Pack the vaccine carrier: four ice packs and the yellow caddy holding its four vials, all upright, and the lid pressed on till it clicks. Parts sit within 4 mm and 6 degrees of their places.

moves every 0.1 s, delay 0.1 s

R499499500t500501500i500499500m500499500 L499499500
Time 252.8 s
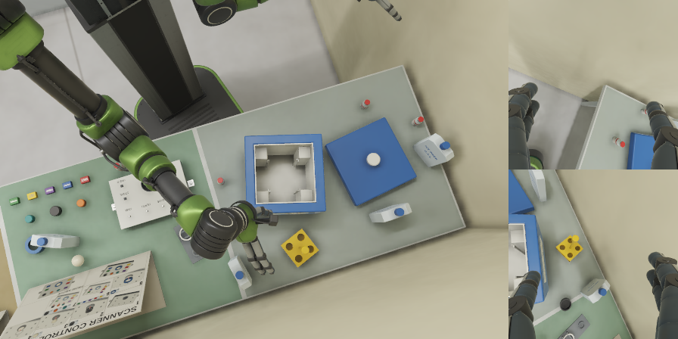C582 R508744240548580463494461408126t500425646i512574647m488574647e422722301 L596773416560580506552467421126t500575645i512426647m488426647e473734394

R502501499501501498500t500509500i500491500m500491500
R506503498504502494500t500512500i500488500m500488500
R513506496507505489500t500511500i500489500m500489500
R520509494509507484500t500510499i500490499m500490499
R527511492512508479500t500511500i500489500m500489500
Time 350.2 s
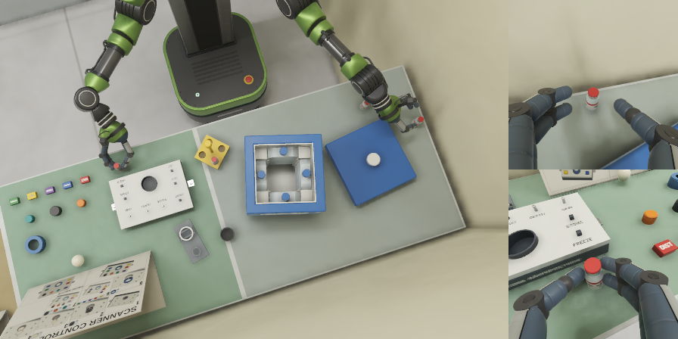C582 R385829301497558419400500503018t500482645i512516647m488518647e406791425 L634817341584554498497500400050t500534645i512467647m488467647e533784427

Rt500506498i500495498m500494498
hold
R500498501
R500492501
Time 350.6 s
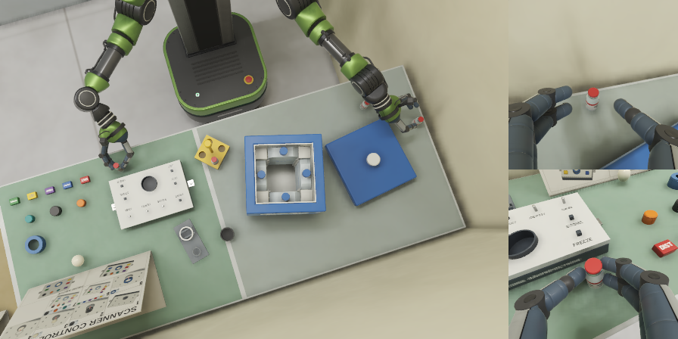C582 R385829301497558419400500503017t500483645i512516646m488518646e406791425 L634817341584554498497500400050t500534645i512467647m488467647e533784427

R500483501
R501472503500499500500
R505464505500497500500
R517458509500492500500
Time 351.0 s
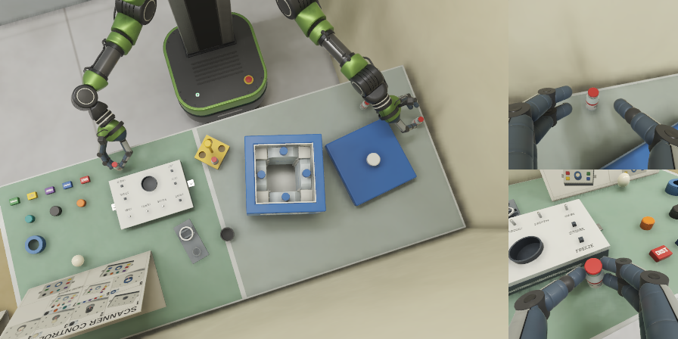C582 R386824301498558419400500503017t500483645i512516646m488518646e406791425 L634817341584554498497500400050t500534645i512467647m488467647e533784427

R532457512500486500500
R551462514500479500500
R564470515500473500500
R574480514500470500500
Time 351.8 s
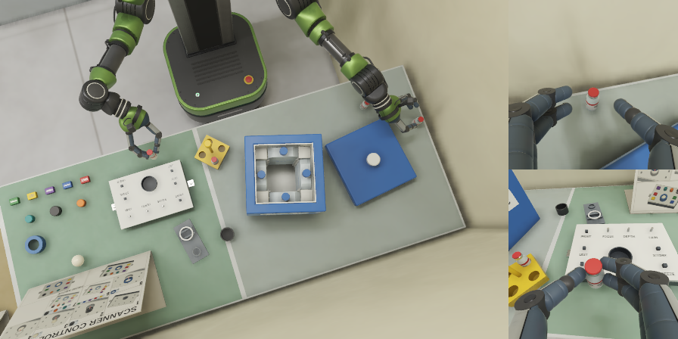C582 R422808309536558427411499455017t500483645i512516646m488518646e406791425 L634817341584554498497500400050t500534645i512467647m488467647e533784427

R574518507500468499500
R564524505500472499500
R554526503500476499500
R542524502500482499500
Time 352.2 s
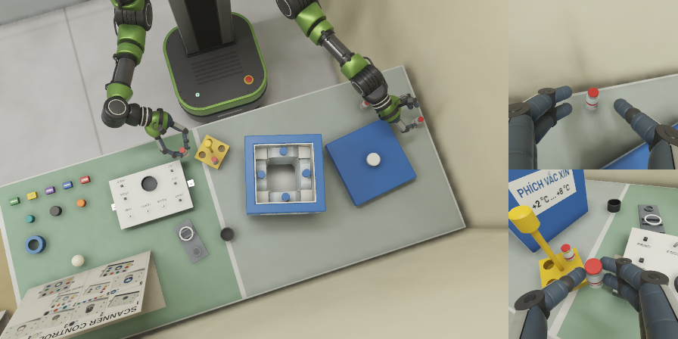C582 R445814311558558442430499429017t500483645i512516646m488518646e405791417 L634817341584554498497500400050t500534645i512467647m488467647e533784427

R531520502500486500500
R519512502
R509506501
hold
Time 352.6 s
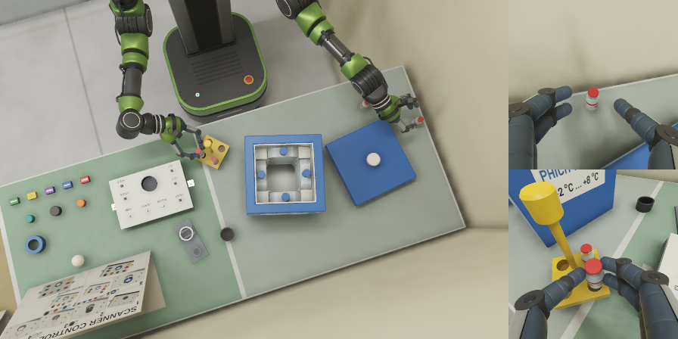C582 R455820311566558451441499419017t500483645i512516646m488518646e406791411 L634817341584554498497500400050t500534645i512467647m488467647e533784427

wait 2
Rm500493498
R500502500502500501500
R500504500503500502500
R500505501503500503500
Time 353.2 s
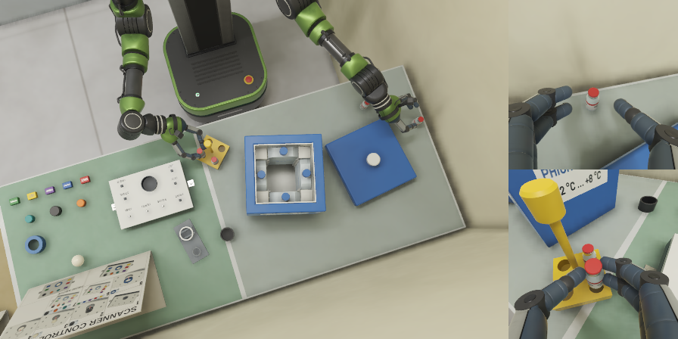C582 R455820311566558452441500419017t500483645i512516646m488518646e406790410 L634817341584554498497500400050t500534645i512467647m488467647e533784427

R500506501503500504500
R500505501
R500504501
R499503501
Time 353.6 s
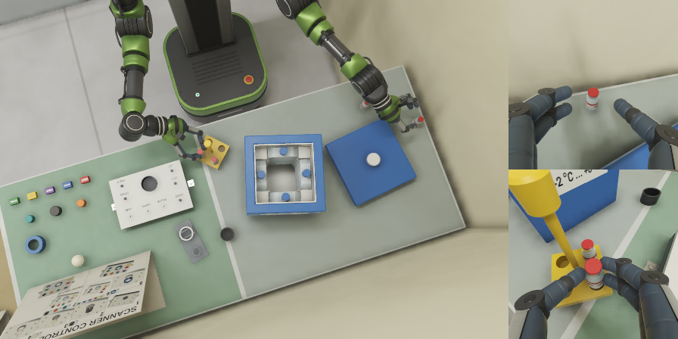C582 R455822311564562454441500419017t500483645i512516646m488518646e406790409 L634817341584554498497500400050t500534645i512467647m488467647e533784427

R499503501
R499503500
R500503500
R500504500
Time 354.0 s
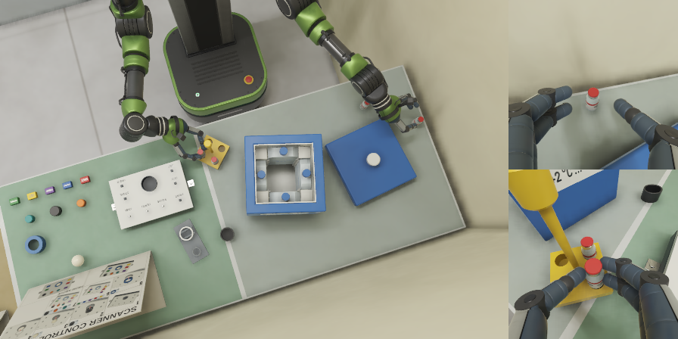C582 R455824311563563454441500419017t500483645i512516646m488518646e406790409 L634817341584554498497500400050t500534645i512467647m488467647e533784427

R500505501
R499506501
R499507501
R499507501
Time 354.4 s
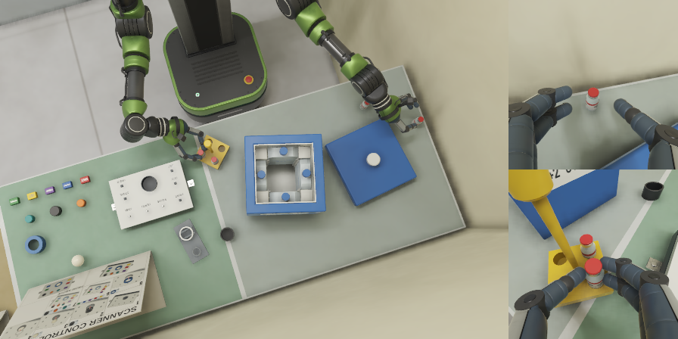C582 R455825311563563454441500419017t500483645i512516646m488518646e406790409 L634817341584554498497500400050t500534645i512467647m488467647e533784427

R499507501
R500507501
R500505501
hold
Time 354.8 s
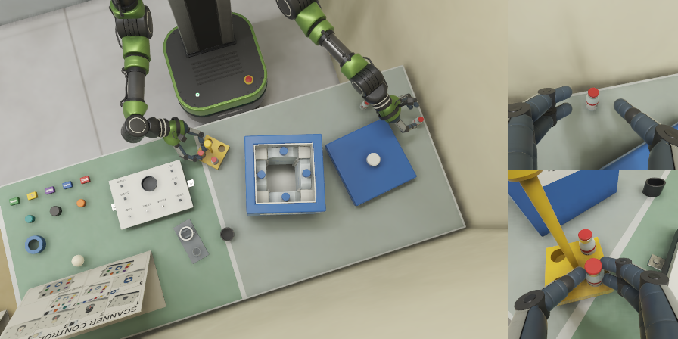C582 R455828311563563454441500419017t500483645i512516646m488518646e406790409 L634817341584554498497500400050t500534645i512467647m488467647e533784427

R500499501
hold
hold
hold
